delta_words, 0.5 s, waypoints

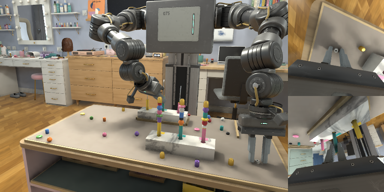R 76 248 887, 57 65 50, -66 0 76, 12. L 328 326 551, -2 99 -14, -98 1 19, 24. Base. Camera 355, 0 25 97, 100 0 0

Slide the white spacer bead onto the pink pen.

R down 21 away 1 tipaway 0 close 3 L left 1 down 1 tipaway 0 close 14 B500500500
